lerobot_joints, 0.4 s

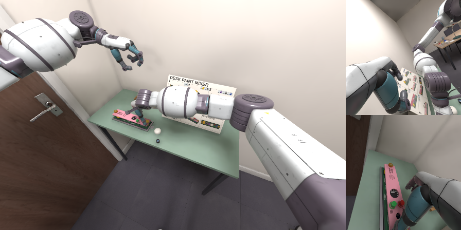R joints 95 4 -95 86 -135 55 -129, 674 316 61, 1 2 -100, 73 69 3, 88, tips 21 -17 151, 22 128 153, 9 54 93. L joints 103 61 -71 86 141 -74 -69, 711 279 384, 1 -42 -91, -1 91 -42, 20, tips 24 -30 133, 25 -87 135, 9 -54 92. Torso joints 485. Base. Head 9 48. Camera 191 12 647, 67 11 -74, 16 -99 0
{"right_j1.pos": 95.4, "right_j2.pos": 4.5, "right_j3.pos": -95.1, "right_j4.pos": 85.9, "right_j5.pos": -135.5, "right_j6.pos": 54.6, "right_j7.pos": -129.0, "right_grip.pos": 74, "right_thumb_x.pos": 21.1, "right_thumb_y.pos": -17.0, "right_thumb_z.pos": 150.5, "right_index_x.pos": 21.6, "right_index_y.pos": 128.2, "right_index_z.pos": 153.2, "right_middle_x.pos": 8.7, "right_middle_y.pos": 54.3, "right_middle_z.pos": 92.7, "left_j1.pos": 102.8, "left_j2.pos": 61.5, "left_j3.pos": -70.6, "left_j4.pos": 86.0, "left_j5.pos": 141.1, "left_j6.pos": -74.3, "left_j7.pos": -69.0, "left_grip.pos": 17, "left_thumb_x.pos": 24.1, "left_thumb_y.pos": -29.8, "left_thumb_z.pos": 133.3, "left_index_x.pos": 25.1, "left_index_y.pos": -86.8, "left_index_z.pos": 135.4, "left_middle_x.pos": 8.8, "left_middle_y.pos": -54.3, "left_middle_z.pos": 92.5, "t1.pos": 484.6, "forward.pos": 0.0, "left.pos": 0.0, "turn_left.pos": 0.0, "pan.pos": 9.0, "tilt.pos": 47.7}

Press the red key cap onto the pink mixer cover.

{"right_j1.pos": 96.5, "right_j2.pos": 5.5, "right_j3.pos": -94.3, "right_j4.pos": 88.2, "right_j5.pos": -135.0, "right_j6.pos": 56.2, "right_j7.pos": -127.8, "right_grip.pos": 56, "right_thumb_x.pos": 21.5, "right_thumb_y.pos": 0.5, "right_thumb_z.pos": 153.2, "right_index_x.pos": 21.6, "right_index_y.pos": 119.6, "right_index_z.pos": 154.9, "right_middle_x.pos": 8.7, "right_middle_y.pos": 54.1, "right_middle_z.pos": 92.3, "left_j1.pos": 102.8, "left_j2.pos": 61.5, "left_j3.pos": -70.6, "left_j4.pos": 86.1, "left_j5.pos": 141.1, "left_j6.pos": -74.3, "left_j7.pos": -68.9, "left_grip.pos": 17, "left_thumb_x.pos": 24.0, "left_thumb_y.pos": -28.9, "left_thumb_z.pos": 133.3, "left_index_x.pos": 25.7, "left_index_y.pos": -86.7, "left_index_z.pos": 135.5, "left_middle_x.pos": 8.8, "left_middle_y.pos": -54.3, "left_middle_z.pos": 92.6, "t1.pos": 484.6, "forward.pos": 0.0, "left.pos": 0.0, "turn_left.pos": 0.0, "pan.pos": 8.9, "tilt.pos": 47.7}
